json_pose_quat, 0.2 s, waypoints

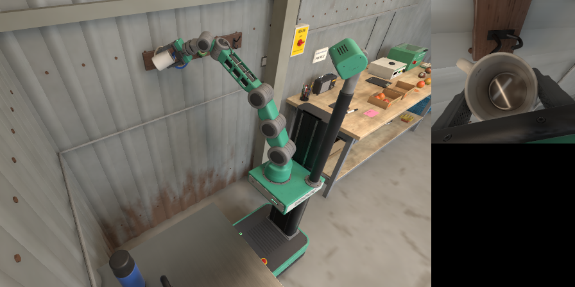R 378 -616 629, 52 -74 -42, -39 23 -89, 79. Camera 856 561 1075, -43 -64 -64, -82 57 -1
{"arm": {"position": [0.378, -0.616, 0.629], "rotation": [0.115, -0.327, 0.776, -0.528], "gripper": 0.079}}

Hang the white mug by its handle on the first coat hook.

{"arm": {"position": [0.377, -0.622, 0.620], "rotation": [0.116, -0.325, 0.774, -0.531], "gripper": 0.069}}
